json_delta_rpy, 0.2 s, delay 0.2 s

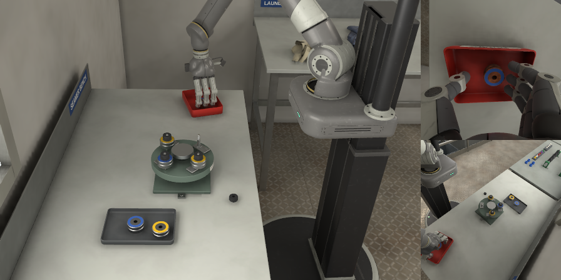R 447 -325 38, -4 9 -100, -21 97 9, 79, tips 0 -58 176, 30 44 178, 0 44 178, -30 43 178. Camera 547 1301 949, -7 -82 -57, -100 7 2

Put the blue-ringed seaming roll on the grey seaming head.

{"arm": {"position": {"x": 11.2, "y": 33.1, "z": 24.7}, "rotation": {"roll": -0.2, "pitch": -0.2, "yaw": -1.0}, "grip": 0.41, "thumb": {"thumb_x": 0.0, "thumb_y": 5.5, "thumb_z": -0.5}, "index": {"index_x": 0.0, "index_y": -3.3, "index_z": 0.0}, "middle": {"middle_x": 0.0, "middle_y": -3.1, "middle_z": 0.1}, "ring": {"ring_x": 0.0, "ring_y": -3.2, "ring_z": 0.0}}}
